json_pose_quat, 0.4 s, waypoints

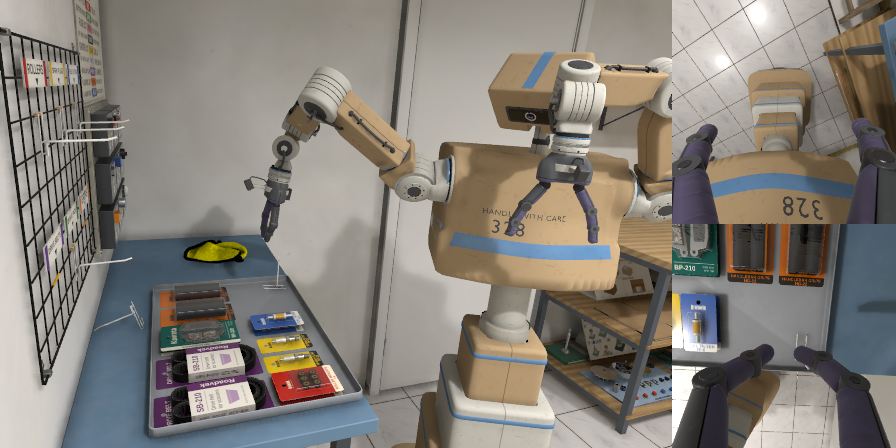R -20 -652 185, 9 -18 -98, -90 -44 0, 18, tips 0 -18 146, 0 17 147. L 281 -42 339, 0 0 -100, 0 -100 0, 126, tips 0 75 146, 0 -74 147. Base. Camera 1131 -384 566, -96 -7 -28, -9 99 7
{"right": {"position": [-0.020, -0.652, 0.185], "rotation": [0.053, 0.845, -0.525, 0.086], "gripper": 0.018, "thumb": [0.000, -0.018, 0.146], "index": [0.000, 0.017, 0.147]}, "left": {"position": [0.281, -0.042, 0.339], "rotation": [0.000, -1.000, 0.000, 0.001], "gripper": 0.126, "thumb": [0.000, 0.075, 0.146], "index": [0.000, -0.074, 0.147]}, "base": [0.000, 0.000, 0.000]}

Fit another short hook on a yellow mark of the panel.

{"right": {"position": [-0.075, -0.631, 0.140], "rotation": [0.003, 0.851, -0.525, 0.006], "gripper": 0.019, "index": [0.000, 0.018, 0.147]}}
